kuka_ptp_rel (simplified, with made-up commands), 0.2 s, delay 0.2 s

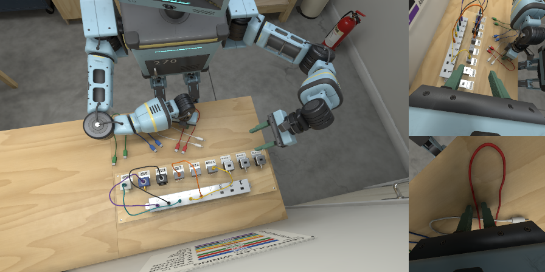R joints 96 15 -97 118 72 -88 -56, 318 -9 872, 1 -1 -100, 34 94 -1, 21. L joints 110 55 -71 93 122 -80 -48, 515 211 1141, 2 -68 -74, -100 -2 -1, 56. Torso joints 453. Base. Camera 706 -73 1847, -31 14 -94, 19 98 9

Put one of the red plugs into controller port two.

R: PTP_REL {A1 -0.07, A2 -0.01, A3 -0.03, A4 0.01, A5 -0.10, A6 0.07, A7 -0.03}
R: GRIP(0.0)
